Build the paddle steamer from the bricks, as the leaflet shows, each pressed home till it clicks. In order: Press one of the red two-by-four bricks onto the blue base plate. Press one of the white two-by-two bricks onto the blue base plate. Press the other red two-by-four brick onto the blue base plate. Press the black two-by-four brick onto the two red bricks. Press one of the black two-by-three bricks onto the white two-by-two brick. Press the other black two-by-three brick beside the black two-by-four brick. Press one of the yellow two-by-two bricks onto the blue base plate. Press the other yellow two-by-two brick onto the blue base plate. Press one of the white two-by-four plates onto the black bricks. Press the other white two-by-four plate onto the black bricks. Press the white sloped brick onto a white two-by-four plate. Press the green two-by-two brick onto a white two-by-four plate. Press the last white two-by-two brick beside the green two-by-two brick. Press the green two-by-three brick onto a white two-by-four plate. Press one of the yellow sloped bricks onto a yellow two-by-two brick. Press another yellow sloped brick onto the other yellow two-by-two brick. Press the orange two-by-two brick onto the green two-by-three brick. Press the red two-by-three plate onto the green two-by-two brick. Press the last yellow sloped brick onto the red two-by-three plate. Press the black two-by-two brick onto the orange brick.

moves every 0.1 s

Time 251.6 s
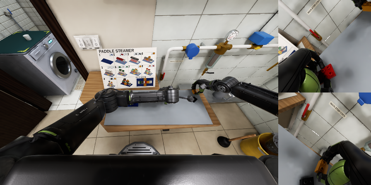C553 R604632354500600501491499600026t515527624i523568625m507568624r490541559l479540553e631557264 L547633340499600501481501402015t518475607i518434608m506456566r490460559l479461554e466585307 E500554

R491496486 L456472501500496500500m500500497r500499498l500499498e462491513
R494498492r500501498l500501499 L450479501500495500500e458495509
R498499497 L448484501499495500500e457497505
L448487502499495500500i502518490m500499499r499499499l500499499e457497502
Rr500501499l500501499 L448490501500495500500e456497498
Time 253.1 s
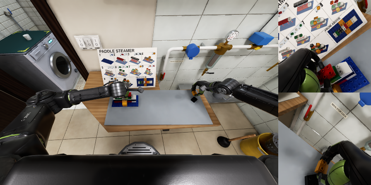C553 R603632352499600500491500600026t515527624i523568625m507568624r490543556l478542551e633556262 L483626342500600500501500400016t518475607i517434608m506455563r490457556l478458551e407580300 E500554

hold
hold
L498501500500501500500
L499503501500503500500
L499504500
L499504499
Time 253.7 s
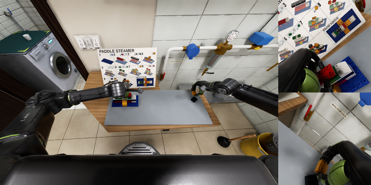C553 R603632352500600500491500600026t515527624i523568625m507568624r490543556l478542551e633556262 L483627343500600500498500400016t518475607i517434608m506455563r490457556l478458551e407580300 E500554

L499504499
L500504499
hold
hold
L500500500500501500500
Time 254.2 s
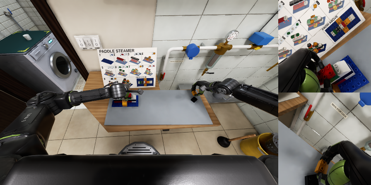C553 R603632352500600500491500600026t515527624i523568625m507568624r490543556l478542551e633556262 L483629343500600500498500400016t518475607i517434608m506455563r490457556l478458551e407581299 E500554

hold
L499500501500501500500
hold
L499500499t500482491
L500500498
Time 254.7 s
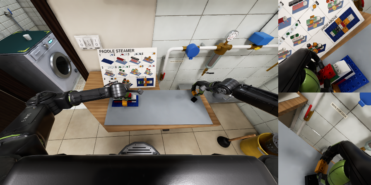C553 R603632352500600500491500600026t515527624i523568625m507568624r490543556l478542551e633556262 L483629343500600500497500400016t518475607i517434608m506455563r490457556l478458551e407581300 E500554

hold
L499501499
hold
Rt502530488i499485495m498485495 L499502499
hold
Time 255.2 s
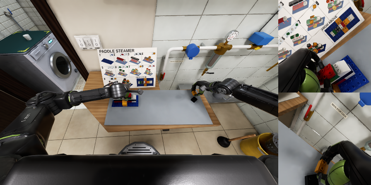C553 R603632352500600500491500600026t515527624i523568625m507568625r490543556l478542551e633556262 L483629343500600500497500400016t518475607i517433608m506455563r490457556l478458551e407581299 E500554

hold
L499501499t499490497i502510496
L499499499t500500501i500501500
Lt500502500i500498500
L499498499t499505500i499496500
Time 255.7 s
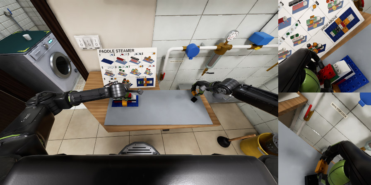C553 R603632352500600500491500600025t514527624i524568625m506568625r490543556l478542551e633556262 L483629343499600500497500400018t518477608i517432609m506455563r490457556l478458551e407581299 E500554

L499495499t499506499i499492499m500501503r500501502l500501501
L499491499t499504499m500500506r500503504l501503503
L500482499t499500499i500497499m500500506r500501505l500501504
L500476498m500500506r500501503l501501503
L500478498i500501500m500501505r500500502l500499504
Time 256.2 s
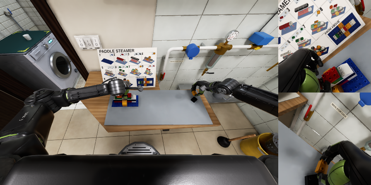C553 R603632352500600500491500600025t514527624i524568625m506568625r490543556l478542551e633556262 L483621343499600500497500400024t517480606i517426607m506456571r490459561l478460555e407578301 E500554

L500484498500499500500m500501504r500500502l501501504e501492505
L500491498r500500502l501501504e501494504
Lr500500502
Lm500500501r500500502
Lr500500502
hold
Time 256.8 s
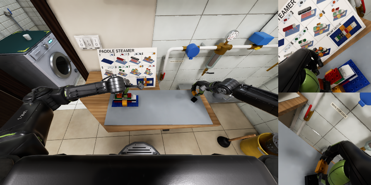C553 R603632352500600500491500600025t514527624i524568625m506568625r490543556l478542551e633556262 L483618342499600500497500400023t516480606i516426608m506457574r490459565l479461559e407576302 E500554

Lt510493503i500492504m500500506r500500502
Lt534477502i501467508m499489531r500501516l500501504
Lt548458492i503449501m497447550r496476548l496493529
Lt540443477i508445486m498403529r492425548l488458544
Lt512440466i508466485m500403494r492397512l477425525
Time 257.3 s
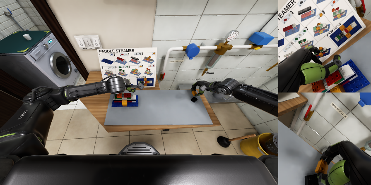C553 R603632352500600500491500600025t514527624i524568625m506568625r490543556l478542551e633556262 L483618342499600500497500400040t571430596i521368606m503384625r484413621l468441601e407576302 E500554

Lt490455472i507483488r496421484l482428499
Lt488477485i503496497m501489492r501473487l496456483
Lt493496499i498509508m500507506r501498498l501490493
Lt497515511i492538525m499546521r501524515l502504502
Rt504530489 Lt488530514i491570527m500587500r504572510l506540515
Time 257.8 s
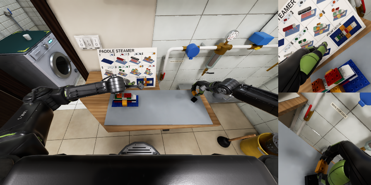C553 R603632352500600500491500600025t514527624i524568625m506568625r490543556l478542551e633556262 L483618342499600500497500400010t557406583i520382618m504380623r483375613l460387594e407576302 E500554

Lt476541508i495577515m501589467r507593474l515571495
Lt468543495i500556501m502556453r506568452l516567469
Lt476530494i501526496r503526454l505539460
Lt487514495m501503490l504510474
Lt494504497i500502499m501501494l504501492
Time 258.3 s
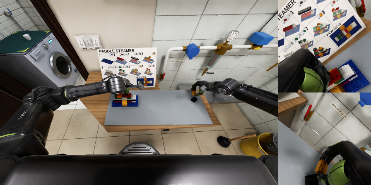C553 R603632352500600500491500600026t514527624i524568625m506568625r490543556l478542551e633556262 L483618342499600500497500400000t524454583i517450625m506456579r490460567l476462564e407576302 E500554

L499500499t498502499m500500495r500500498l502500495
L498504500t498502499
L497509500t499500499l500499497
L498510499t499499498
L499508499t499499499i500498501
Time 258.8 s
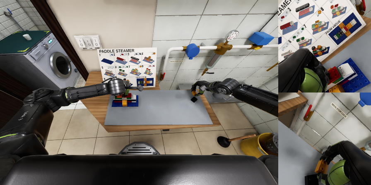C553 R603632352500600500491500600026t514527624i524568625m506568625r490543556l478542551e633556262 L483622343499600500498500400000t522457581i518454624m506456575r490460566l478461559e407577301 E500554

L499508499t499499499
L499510499
L499511499
L499513498i499496501
L499513498
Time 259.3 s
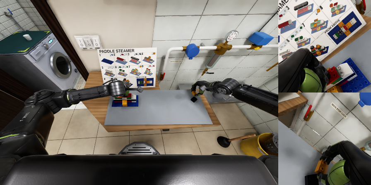C553 R603632352500600500491500600026t514527624i524568625m506568625r490543556l478542551e633556262 L483625344500600501498501400000t522457580i518457623m506456575r490460566l478461559e407579301 E500554

L499513497i499495502
Li498491503
L499512496
L499508496i498489504
L499502496
L499496497i498490503
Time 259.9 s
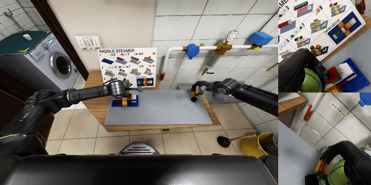C553 R603632352500600500491500600026t514527624i524568625m506568625r490543556l478542551e633556262 L483624343500600500497500400000t522456580i518455623m506456575r490460566l478461559e407579301 E500554

L499491498i498490503
L499485499
L499484499i498492502e499490505
L499489499i500504499
Li501506498
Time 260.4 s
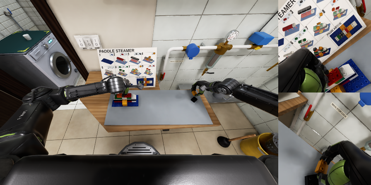C553 R603632352500600500491500600026t514527624i524568625m506568625r490543556l478542551e633556262 L483619343499600500498500400000t522456580i516445627m506456575r490460566l478461559e407576302 E500554

Li501507498
L499499499
R499497499 L498498498i500502499
R497491499 L494495497500502500500i500501500
R493483498 L487493496500505500500i500501500
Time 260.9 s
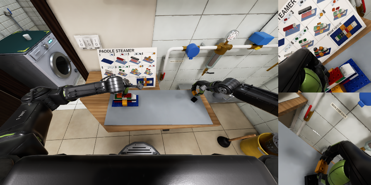C553 R602630352500600500491500600026t514527624i524568625m506568625r490543556l478542551e633556261 L482618342499600500496500400000t522456580i517452624m506456575r490460566l478461559e405575301 E500554

R481476498500501499500 L477494493500510500500
R468474497 L468497491500515500500
R457477496 L463499490500519500500
R452483495e494501518 L462499490500522500500
R449488495500501501500e491503524 L463499490500524500500i500499500
